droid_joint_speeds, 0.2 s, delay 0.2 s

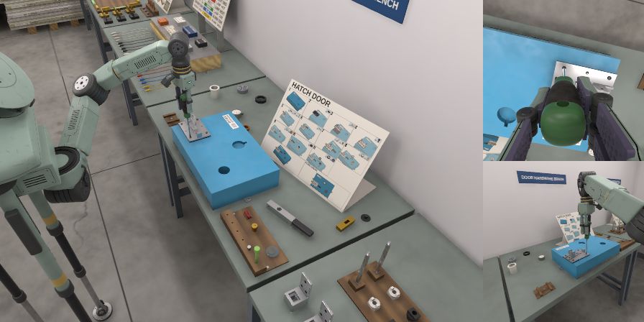R joints -67 112 69 83 69 112 143, 695 184 254, 0 -1 -100, -21 98 -1, 30. Torso joints 607. Base. Camera 349 -979 1042, 33 67 -67, 89 -45 0

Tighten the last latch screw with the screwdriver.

[-0.06, 0.18, 0.18, 0.00, -0.19, -0.16, -1.94, 0.99, 0.001, 0.000, 0.000, 0.00]
